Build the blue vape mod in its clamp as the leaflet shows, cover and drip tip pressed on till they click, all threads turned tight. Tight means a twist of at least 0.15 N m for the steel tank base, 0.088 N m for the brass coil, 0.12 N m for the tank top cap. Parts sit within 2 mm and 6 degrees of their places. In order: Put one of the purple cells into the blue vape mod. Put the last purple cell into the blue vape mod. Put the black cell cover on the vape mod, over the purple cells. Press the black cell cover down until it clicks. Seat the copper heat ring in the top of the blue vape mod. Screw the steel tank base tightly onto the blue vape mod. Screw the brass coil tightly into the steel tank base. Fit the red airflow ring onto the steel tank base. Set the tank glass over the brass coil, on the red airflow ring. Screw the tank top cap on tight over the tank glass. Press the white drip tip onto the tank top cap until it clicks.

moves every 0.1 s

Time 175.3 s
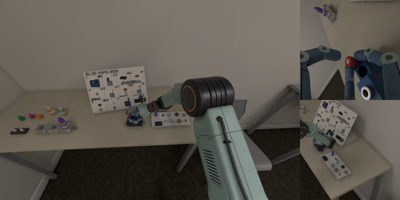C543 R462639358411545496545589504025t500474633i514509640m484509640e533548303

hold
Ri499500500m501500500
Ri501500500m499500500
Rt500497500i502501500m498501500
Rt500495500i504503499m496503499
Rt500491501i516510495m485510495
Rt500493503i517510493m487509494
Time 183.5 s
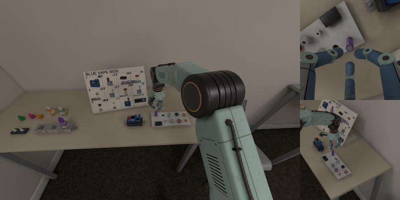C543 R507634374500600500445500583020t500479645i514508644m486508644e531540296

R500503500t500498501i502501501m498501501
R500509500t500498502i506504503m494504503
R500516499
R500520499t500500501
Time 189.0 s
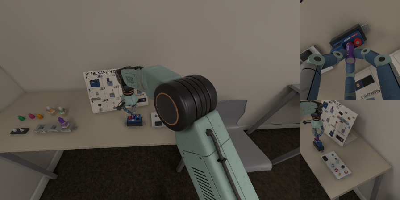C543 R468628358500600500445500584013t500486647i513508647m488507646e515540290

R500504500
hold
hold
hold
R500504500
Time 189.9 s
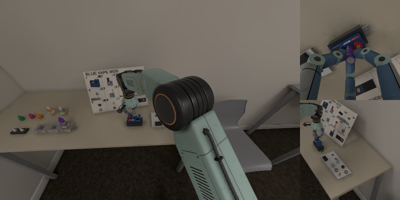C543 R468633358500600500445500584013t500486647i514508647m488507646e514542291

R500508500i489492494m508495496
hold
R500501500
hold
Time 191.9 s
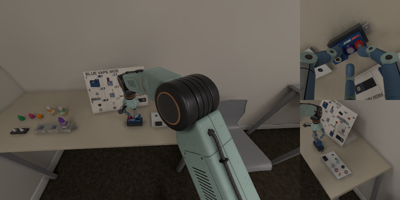C543 R469632358498600505446495584037t500473646i523513646m478513646e516538288

R520492497517501508500
R524498496520501509500
R526502496521501510500i501500500
R531506496518501509500
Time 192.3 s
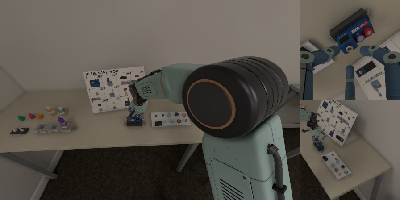C543 R479631358485593533450464579043t500470646i525515646m475515646e528524277

R538510496513501507500
R540513498501502501500
R536513499488502495500
R527511501481501492500
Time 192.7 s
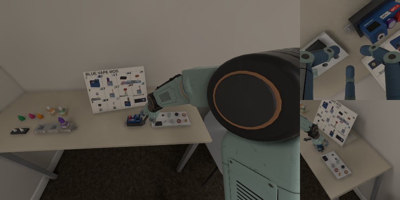C543 R495636357483592535453461579043t500470646i526514647m475515646e534522275

R521509501479501491500
R519510501479501490500
R519512501481501491500
R515514501487501494500
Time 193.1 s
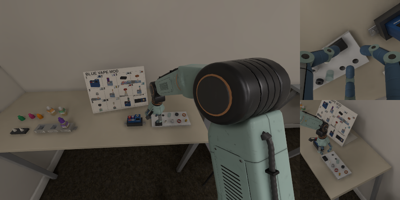C543 R505640356497600506451493587043t500470646i526514647m475515646e533529285

R511514500493501497500
R506509499
R501503500500500499500
hold
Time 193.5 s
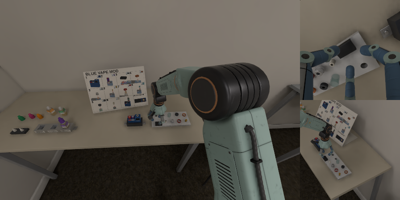C543 R508644356500600500451500587043t500470646i526514647m475515646e532533289

hold
R500505499500498500500
R500509497500496500500
R500513496500496500500
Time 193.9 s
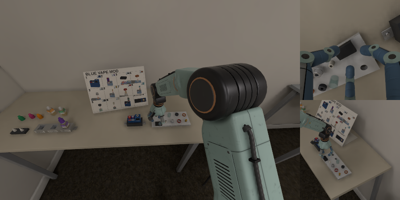C543 R508646356500600500449500586043t500470646i526514647m475515646e532533290

R500515496500496500500
R500513498500497500500
R500508500
R500504500
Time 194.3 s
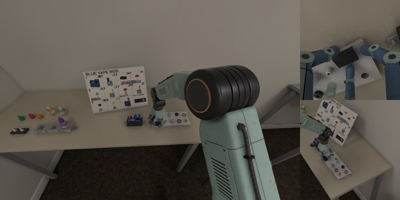C543 R508651355500600500445500584043t500470646i526514647m475515646e531535291

hold
hold
Rt500508501i494497501m505497501
hold
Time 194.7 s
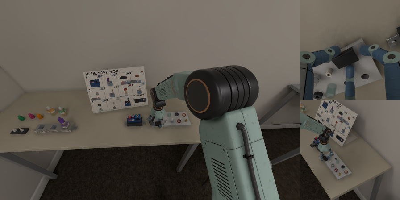C543 R508652355500600500445500584038t500474647i524514647m476514647e531535291

Ri494497500m506497500
Ri493496499m504497500
Rt500503499m505496499
Rt500504498i498499499m507494498
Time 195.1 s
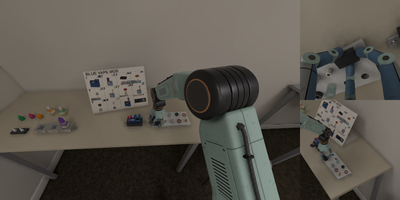C543 R508652355500600500445500584029t500477647i518510647m480512647e531535291

Rt500505497m508493497
Rt500506497m509493496
Rt500507497m509492496
Rt500508497m508492496
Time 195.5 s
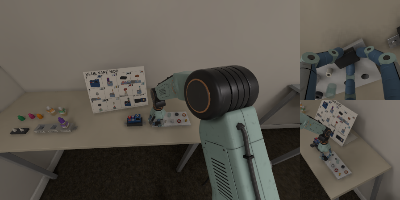C543 R508652355500600500445500584028t500478646i519511647m481512647e531535291

hold
hold
R500490500
R498480501
R491470501
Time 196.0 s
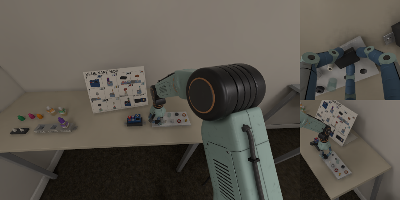C543 R507646355500600500445500584028t500479646i519511647m481512647e532533290

R483464501
R472465502
R464470504
R457478505
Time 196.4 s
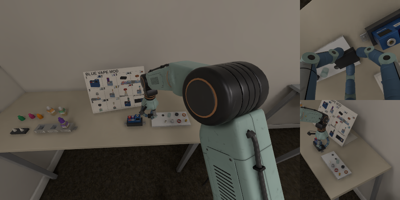C543 R494631356500600500445500584028t500479646i519511647m481512647e529531286

R454486504
R453491504
R452495504
R455502504
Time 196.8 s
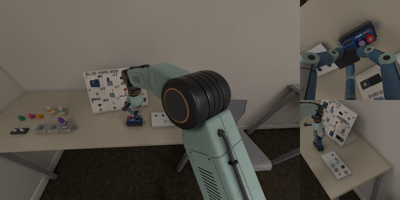C543 R473628357501600500445501584028t500479646i519511647m481512647e519537288

R460508504
R475513502
R489515501
R497509501
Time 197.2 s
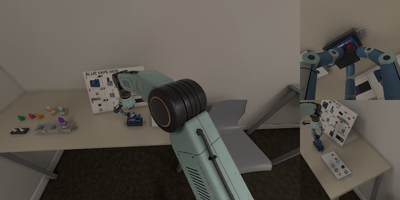C543 R463634358500600500445501584028t500479646i519511647m481512647e512544291

R499503500
hold
hold
hold
R501502500
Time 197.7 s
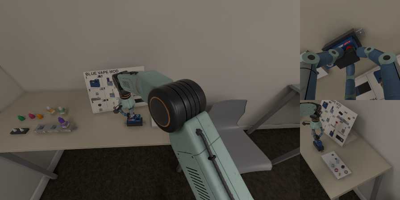C543 R463634358500600500445500584028t500479646i519511647m481512647e511544291

R500503500
R500504500
R500505500
R500505500
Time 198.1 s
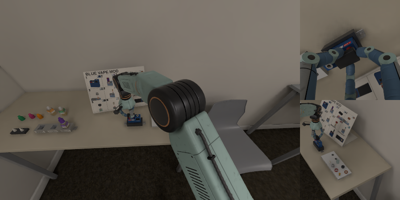C543 R463635358500600500445500584028t500479646i519511647m481512647e511545292

R500505500
R500505500
R500505500
R500504500
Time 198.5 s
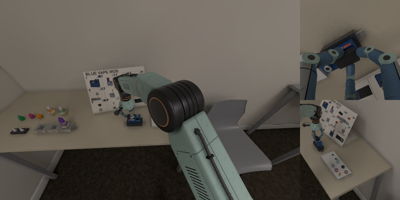C543 R463638358500600500445500584028t500479646i519511647m481512647e511545292

R500504500
R500503500
R500503500
R500500500
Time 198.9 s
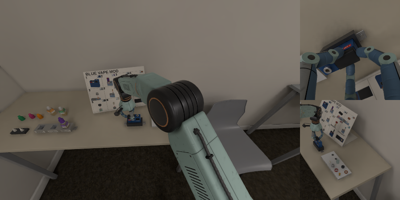C543 R463638358500600500445500584027t500478646i519511646m482512647e511546292

hold
Rt500501500i499500500m500498499
Rt500501501m500496499
Rt500502501i498499501m501495498
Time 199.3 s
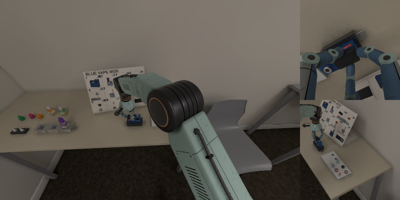C543 R463638358500600500445500584029t500478647i519511647m481512647e511546292

Rt500504500i497499500m502493497
Rt500502500i499500500m502497499
Rt500500499i501500499m501500500
Rt500498499i503501499m499502500
